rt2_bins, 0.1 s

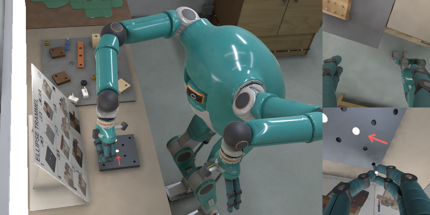R 574 113 57, 15 20 -97, -16 97 17, 0, tips 0 -9 145, 12 9 147, -12 3 145. L 353 463 238, 0 0 -100, 0 -100 0, 126, tips 0 75 145, 12 -74 147, -12 -74 147. Base. Camera 929 986 1339, -37 -57 -73, -89 46 9

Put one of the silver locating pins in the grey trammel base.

0 129 128 125 128 128 128 255 128 128 128 128 128 128 128 128 128 128 128 128 128 128 128 0 128 128 128 128 128 128 128 128 128 128 128 128
